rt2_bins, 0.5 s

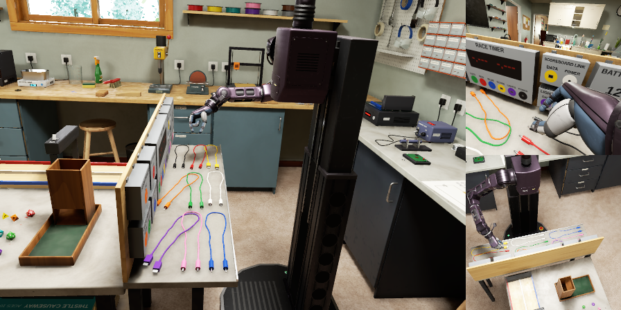R 374 -264 162, 8 56 -82, 100 -1 9, 11, tips 12 23 105, 13 55 105, 5 37 63, -8 34 56, -18 33 50. Base. Camera 360 1110 611, -10 -92 -38, -99 8 6

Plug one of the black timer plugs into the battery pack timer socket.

0 159 128 85 128 128 127 221 128 128 128 128 128 128 128 128 128 128 128 128 128 128 128 128 128 128
